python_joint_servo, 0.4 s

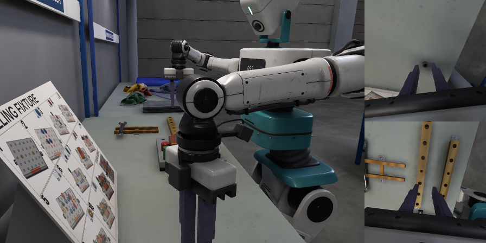R joints 95 71 -77 124 -79 104 -32, 352 -304 128, 0 0 -100, -100 7 0, 39. L joints 115 68 -125 70 -78 83 21, 471 549 48, 0 0 -100, -38 92 0, 35. Torso joints 332. Base. Camera 575 950 372, -18 -95 -25, -98 19 2
right.servo_j([1.660, 1.244, -1.343, 2.168, -1.371, 1.812, -0.552])
right.gripper.move(0.039)
left.servo_j([2.004, 1.185, -2.175, 1.224, -1.355, 1.444, 0.371])
left.gripper.move(0.035)
torso.move(0.332)
base.move(0.000, 0.000, 0.000)

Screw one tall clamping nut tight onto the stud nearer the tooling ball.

left.servo_j([1.905, 1.194, -2.104, 1.222, -1.382, 1.412, 0.374])
